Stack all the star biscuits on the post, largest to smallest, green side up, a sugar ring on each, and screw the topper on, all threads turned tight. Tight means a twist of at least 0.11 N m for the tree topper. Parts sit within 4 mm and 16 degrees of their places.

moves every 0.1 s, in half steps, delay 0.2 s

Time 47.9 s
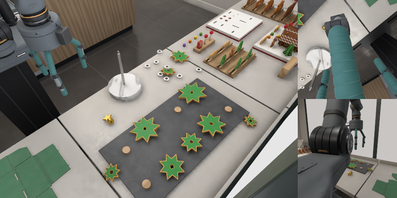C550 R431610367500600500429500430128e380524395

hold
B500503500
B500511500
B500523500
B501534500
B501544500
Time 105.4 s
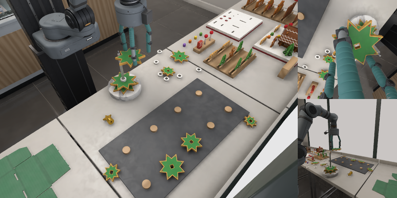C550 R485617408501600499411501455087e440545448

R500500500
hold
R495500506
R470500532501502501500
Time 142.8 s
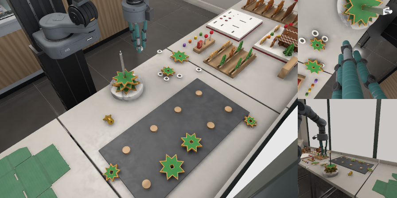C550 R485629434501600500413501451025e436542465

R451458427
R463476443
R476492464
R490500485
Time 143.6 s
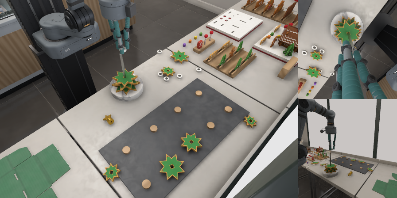C550 R472616414500600500413500451025e430541455

R482512519
R489506512
R496504504
R499504501
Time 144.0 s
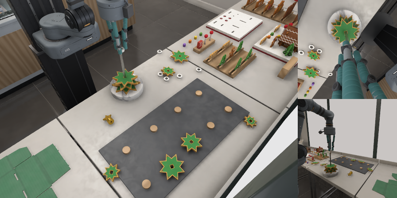C550 R469618417501600499413500451025e427540459

R499512501
R499520501
R500524500
R501520499
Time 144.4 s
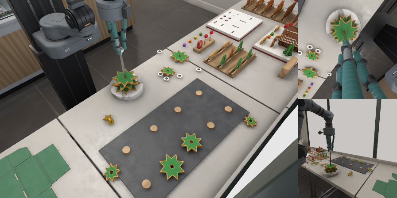C550 R468620417500600500413500451025e427540459

R500512500
hold
hold
hold
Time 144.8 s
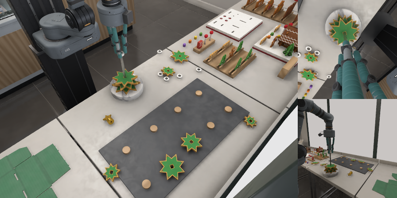C550 R468624417500600500413500451025e428540459

R500538500
R500574500
R501588499
R500586500
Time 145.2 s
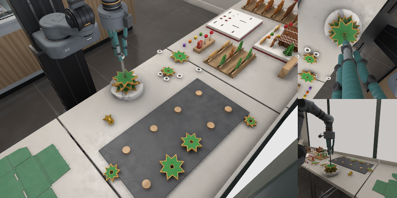C550 R468632417500600500413500451025e429541458

R500586500
R500582500
R500558500
R500528500
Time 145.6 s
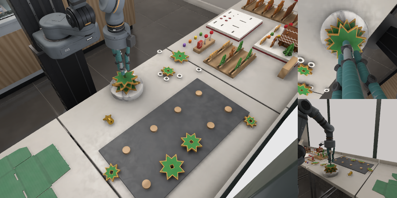C550 R468651417500600500413500451025e436543452

R500510500
hold
R500500500
hold
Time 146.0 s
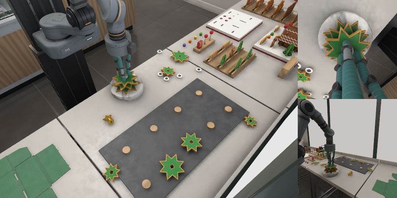C550 R468655417500600500413500451026e437544451

R500500500500500500514
R500500500
hold
hold
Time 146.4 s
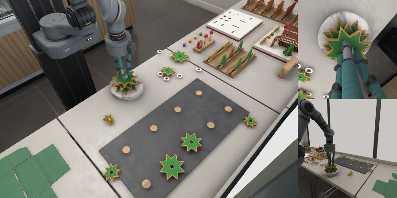C550 R468655417500600500413500451030e437544451

R500492500
R500458500
R500418500
R499398501
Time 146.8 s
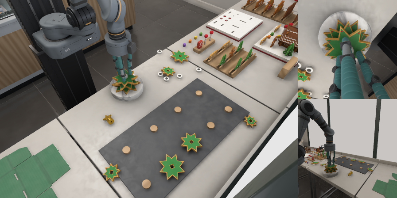C550 R468653417500600500413500451040e437544451

R500392500
R500392500
R503398503501500501540
R528424523500498503540
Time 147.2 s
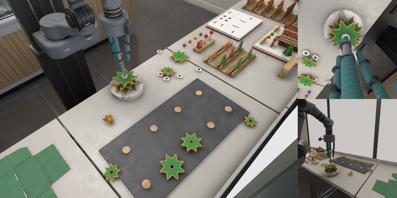C550 R468631417501600499413500451040e429541458

R555460546502496504540
R573502563503494506540
R577532564503492506540e557512515
R574548564503492503540
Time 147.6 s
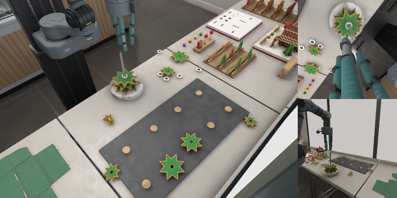C550 R476617424499600500414499449040e429541460

R573554563501492501540
R572558561501492501538
R572560561501492501500
R573558560501492501500
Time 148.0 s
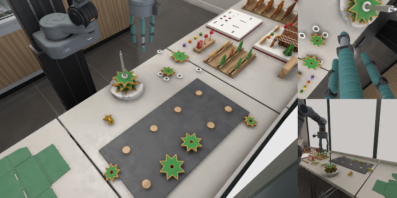C550 R494630440495600501418497443075e446545464

R572558561503492503500
R572558561501492501500
R573560560501492501500
R573558560501492501500
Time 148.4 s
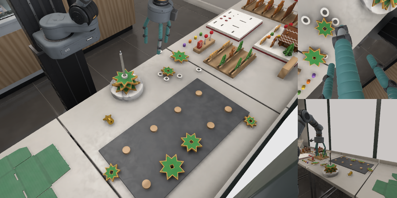C550 R510643453492600502422495438095e462553467

R573558560503492500500
R573558560503492500500
R570556557501492501500
R554544545501494501500
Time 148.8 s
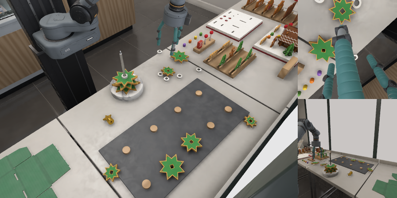C550 R523654465489599503425494434095e474562470

R536530528501496499500
R517514511
R506504503
hold
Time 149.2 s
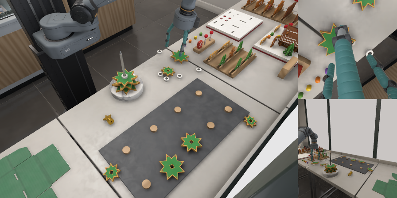C550 R534662474487599503428493431095e485577475

hold
R496522502
R489542503
R490544505
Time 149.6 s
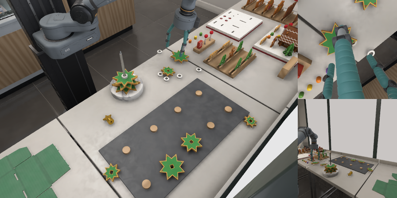C550 R534663474488599503428494431095e485577475

R494536503
R497524500
R499514499
R503506500
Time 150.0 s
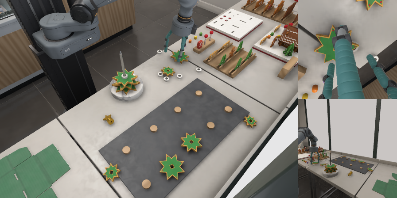C550 R532672475488599503428494431095e486578476

R506504500
R504502498
hold
hold
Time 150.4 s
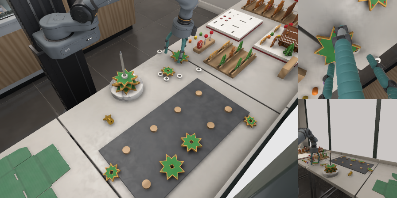C550 R532673475488599503428494431095e486579476

R500500500500500500483
hold
hold
hold
hold
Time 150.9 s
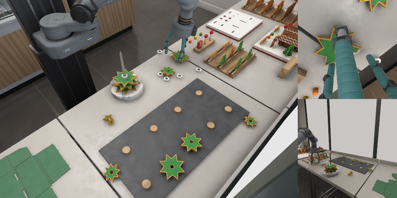C550 R533673474488599503428494431090e486579475

hold
R500488500
R500466500500500500496
R491442492
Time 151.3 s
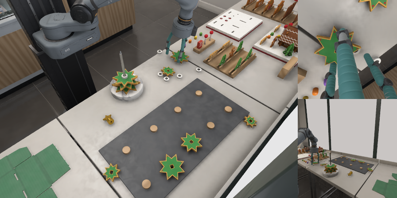C550 R533673474488599503428494431081e486579475

R478426480501496499500
R462424465501494499500
R444432451499492499500
R436440443499490499500
